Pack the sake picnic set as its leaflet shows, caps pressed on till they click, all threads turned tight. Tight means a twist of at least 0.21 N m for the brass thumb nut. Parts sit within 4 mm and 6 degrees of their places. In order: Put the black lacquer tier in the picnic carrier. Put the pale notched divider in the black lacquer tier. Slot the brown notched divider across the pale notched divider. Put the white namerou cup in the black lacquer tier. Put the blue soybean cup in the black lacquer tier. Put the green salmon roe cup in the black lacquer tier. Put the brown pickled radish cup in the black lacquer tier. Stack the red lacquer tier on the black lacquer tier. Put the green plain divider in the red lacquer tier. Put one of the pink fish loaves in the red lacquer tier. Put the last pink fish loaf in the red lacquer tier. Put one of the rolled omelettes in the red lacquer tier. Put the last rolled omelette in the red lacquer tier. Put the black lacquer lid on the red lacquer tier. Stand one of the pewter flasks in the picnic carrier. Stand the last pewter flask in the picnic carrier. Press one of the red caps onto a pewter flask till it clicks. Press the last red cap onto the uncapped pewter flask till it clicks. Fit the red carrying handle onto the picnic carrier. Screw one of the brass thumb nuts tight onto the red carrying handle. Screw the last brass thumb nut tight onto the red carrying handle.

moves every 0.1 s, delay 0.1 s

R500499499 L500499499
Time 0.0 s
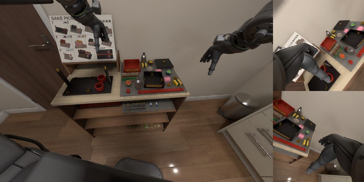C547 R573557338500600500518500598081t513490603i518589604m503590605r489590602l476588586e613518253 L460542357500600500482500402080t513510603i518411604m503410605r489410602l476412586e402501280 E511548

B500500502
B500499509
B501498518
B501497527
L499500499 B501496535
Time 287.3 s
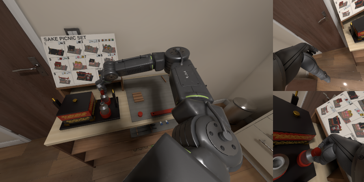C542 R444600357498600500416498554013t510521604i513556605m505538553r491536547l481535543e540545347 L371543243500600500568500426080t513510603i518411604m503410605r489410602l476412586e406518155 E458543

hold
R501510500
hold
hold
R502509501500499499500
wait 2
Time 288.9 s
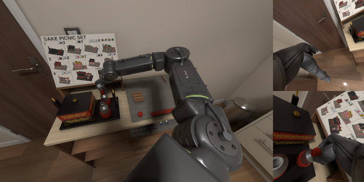C542 R444599357498600500415498553013t511520604i513555605m505538552r491536547l481535543e540544346 L371543243500600500568500426080t513510603i518411604m503410605r489410602l476412586e406518155 E458543

R501500500
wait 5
R501505499t503523493i504478492
R502510499500501500500t501506499i501495499
R502511499t500499500i500501500
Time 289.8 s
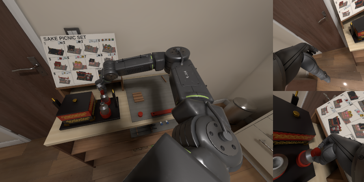C542 R444599356498600500415498553014t511520604i513555605m505538552r491536547l481535543e540544346 L371543243500600500568500426080t513510603i518411604m503410605r489410602l476412586e406518155 E458543

R501510500499500499500t500499500i499501500
Rt500498500i499501500
R501501500500500500500t500498500i499502500
R502497499t501493500i500507500m500499502r500500501l500500501
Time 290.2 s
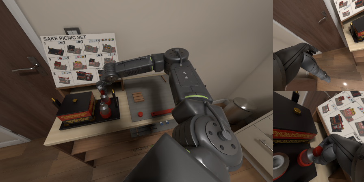C542 R445602356499600499415499553016t511518604i513557605m505538552r491536547l481535543e540546346 L371543243500600500568500426080t513510603i518411604m503410605r489410602l476412586e406518155 E458543

R502493499t501492500i500508500m500499506r500499504l501498504
R502483501t501495500m500499507r500499503l501499503
R505474503500499500500t501498500m500499506r500499505l501498504
R517474510500493500500t501500500m500500504r500500503l500500502
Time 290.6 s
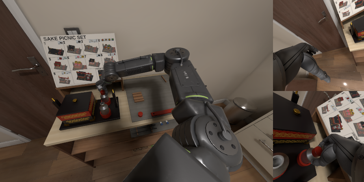C542 R445600356498600500415499553027t511511604i512565605m505536558r491535550l482534546e540545346 L371543243500600500568500426080t513510603i518411604m503410605r489410602l476412586e406518155 E458543

R532479517500487500500t501501500i500501500r500501503
R549489519500481500500m500501502r500500502l500500501
R560496515500478500500l500500501
R565503501500477499500
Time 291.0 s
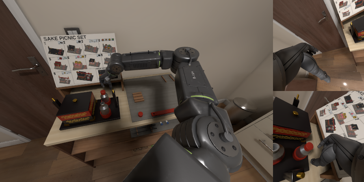C542 R453593361499600500410499543027t512512604i512566605m505536562r491535554l482534548e550545345 L371543243500600500568500426080t513510603i518411604m503410605r489410602l476412586e406518155 E458543

R565508487500478499500r500499501l501500501
R561512473500479499500
R557515463499480499500
R552518456499481499500
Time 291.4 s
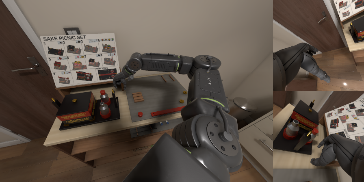C542 R475595359499600500402499518027t512512604i512566605m505537562r491534555l482533549e570551338 L371543243500600500568500426080t513510603i518411604m503410605r489410602l476412586e406518154 E458543

R549520452499482499500l500499501
R546523451499482499500
R544526453499481499500e536515463
R539529459499483499500e529514467
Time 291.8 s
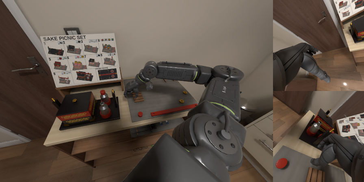C542 R491601344499600500400499497027t512512604i512566605m505537562r491534555l482533550e586556326 L371543243500600500568500426080t513510603i518411604m503410605r489410602l476412586e406518155 E458543

R532532467499485499500e522512473
R521532478
R511529487499495499500
R504519494
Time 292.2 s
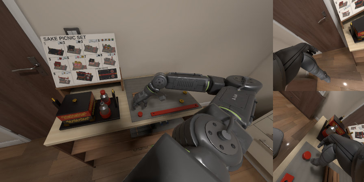C542 R503612333500600500402500479027t512512604i512566605m505537562r491534555l482533550e595560317 L371543243500600500568500426080t513510603i518411604m503410605r489410602l476412586e406518155 E458543

hold
R501503499
hold
hold
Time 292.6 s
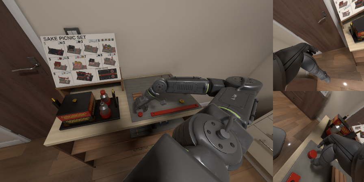C542 R504617332500600499402500478027t512512604i512566605m505537562r491534555l482533550e595560316 L371543243500600500568500426080t513510603i518411604m503410605r489410602l476412586e406518155 E458543

hold
hold
R500506500
R500512500501500500500
R500516500
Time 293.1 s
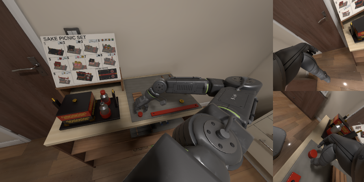C542 R504618332501600499402500478027t512512604i512566605m505537562r491534555l482533550e595560317 L371543243500600500568500426080t513510603i518411604m503410605r489410602l476412586e406518155 E458543

R501515499
R501510500
R501505499
hold
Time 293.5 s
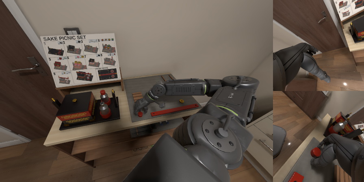C542 R504623332501600500402501478027t512512604i512566605m505537562r491534555l482533550e594560318 L371543243500600500568500426080t513510603i518411604m503410605r489410602l476412586e406518155 E458543

Rt500503500i500497500
Rt500505500i500495500
Rt500505500
Rt500505500i500495500
